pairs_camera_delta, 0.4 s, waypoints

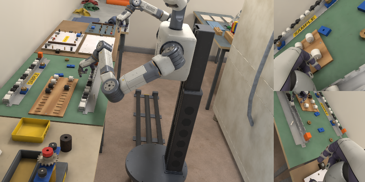R -107 -436 1989, -12 87 48, -77 23 -60, 25, tips 15 19 124, 15 75 125, 6 43 74, -10 40 66, -21 39 59. L -310 -93 1691, -10 87 48, 99 9 5, 33, tips 17 -13 125, 15 -79 125, 7 -44 74, -10 -40 66, -21 -39 59. Base. Camera 813, 12 -87 -48

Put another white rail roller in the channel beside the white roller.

R: position x=+1 y=-1 z=+0 rotation rx=+0.0 ry=+0.0 rz=+0.1 thumb thumb_x=+0 thumb_y=+1 thumb_z=+1 middle middle_x=+0 middle_y=+0 middle_z=+0 ring ring_x=+0 ring_y=+0 ring_z=+0 little little_x=+0 little_y=+0 little_z=+0 | L: position x=-150 y=-1 z=-62 rotation rx=+0.0 ry=-0.5 rz=+0.8 grip=-1 thumb thumb_x=-1 thumb_y=-1 thumb_z=-1 middle middle_x=+0 middle_y=+0 middle_z=+0 ring ring_x=+0 ring_y=+0 ring_z=+0 little little_x=+0 little_y=+0 little_z=+0
